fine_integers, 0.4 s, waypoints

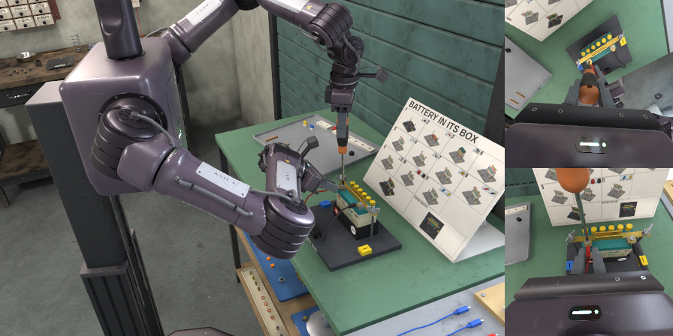R 506 76 136, 76 21 -62, 27 -96 0, 13. L 534 89 300, 0 0 -100, -35 -94 0, 31. Base. Camera 278 -887 814, 1 85 -52, 99 -7 -8
50586,7580,13574,-26979,-3691,-13117,1252,53413,8911,29951,-30906,5584,47,3082,0,0,0

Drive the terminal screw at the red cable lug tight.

50593,7562,13560,-26979,-3691,-13120,1250,53435,8489,29992,-30436,-7880,69,2167,1,8,-2
